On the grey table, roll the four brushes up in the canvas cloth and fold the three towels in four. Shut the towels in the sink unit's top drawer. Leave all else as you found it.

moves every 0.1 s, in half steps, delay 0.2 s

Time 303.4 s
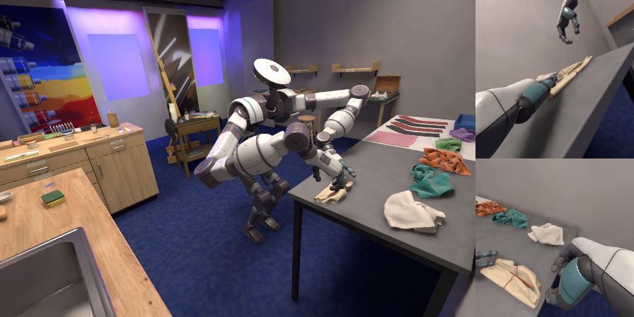C524 R582617433511590542579517442040t522528653i530588655m506588655e461616467 L627659505508591459483542589025t573372592i534342639m506311626e699571617

L499500480e495496482
L491500479e496498478
L487500481e494502475
L483498483e494498473
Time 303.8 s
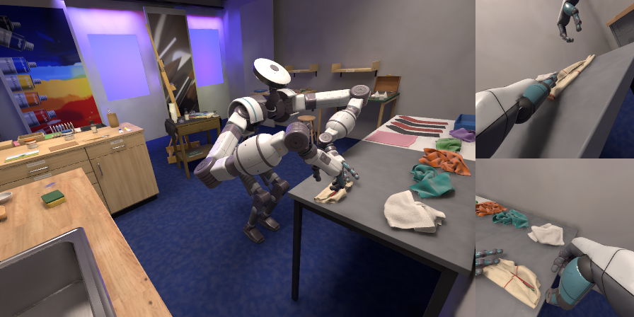C524 R582617433511590542579517442040t522528653i530588655m506588655e461616467 L628659501508591459483542589025t573372592i534342639m506311626e698570614

L483496485e492498473
L485498487e494500477
L487498487e495500482
L491500491e495504486
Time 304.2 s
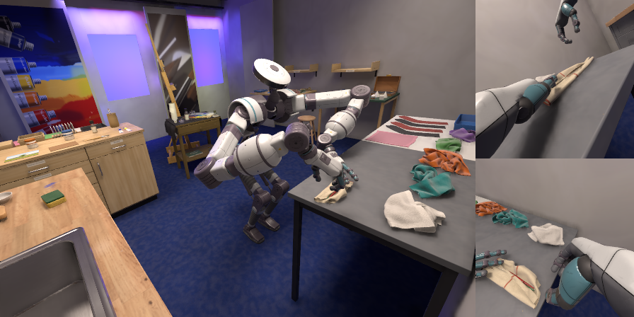C524 R582617433511590542579517442040t522528653i530588655m506588655e461615467 L625659497508591459483542589025t573372592i534342639m506311626e697570608

L494498494e499498492
hold
hold
hold
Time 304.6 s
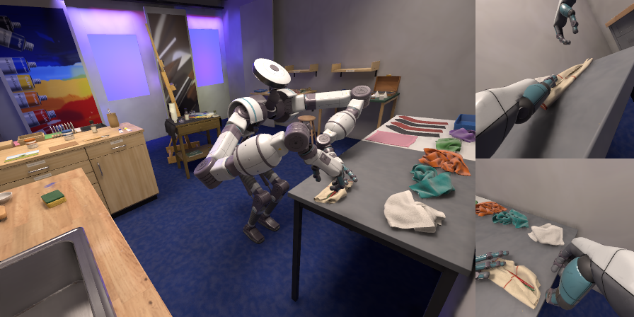C524 R582617433511590542579517442040t522528653i530588655m506588655e461616467 L623659496508591459483542589025t573372592i534342639m506311626e696570606

hold
L496500496
L493500491
L485500487
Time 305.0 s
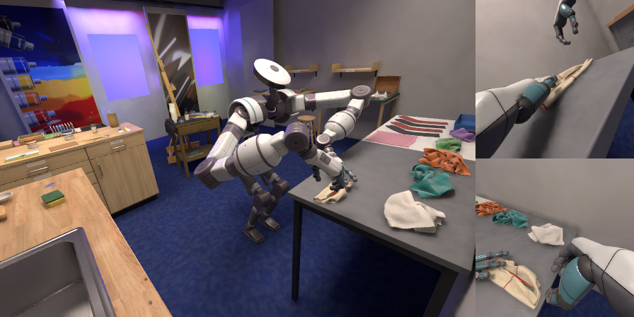C524 R582617433511590542579517442040t522528653i530588655m506588655e462616467 L623659495508591459483542589025t573372592i534342639m506311626e696570606

L481500483
L478498476e487500465
L476498474e485494461
L474496476e485496463
